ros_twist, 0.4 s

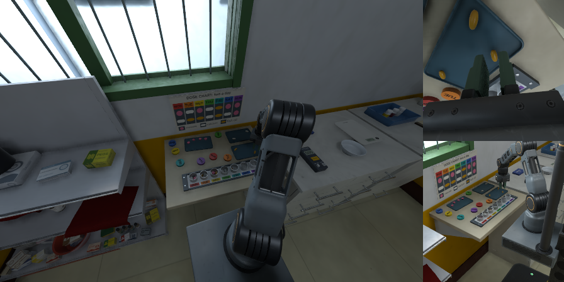R 443 -264 52, -1 0 -100, -68 -74 1, 18. Base. Camera 16 142 649, 66 -21 -72, -30 -95 0

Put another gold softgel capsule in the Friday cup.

twist: {linear: {x: 0.001, y: 0.001, z: -0.046}, angular: {x: 0.00, y: 0.00, z: 0.00}}
gripper: {position: 0.018}
cmd_vel: {linear: {x: 0.000, y: 0.000}, angular: {z: 0.000}}
